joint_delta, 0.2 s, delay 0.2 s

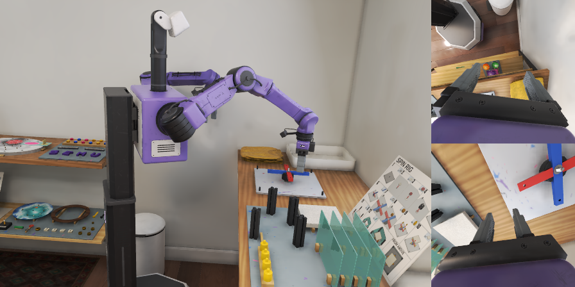R joints 127 -12 -7 70 33 -67 54, 613 -193 140, 0 0 -100, 61 79 0, 42. L joints 168 82 24 125 -38 -117 32, 389 352 232, 0 0 -100, 71 71 0, 94. Torso joints 744. Base. Camera -234 -1439 666, 33 90 -29, 94 -33 5

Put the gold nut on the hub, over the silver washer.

R696508520810458647482500 L499499500500499502499500 B500500500
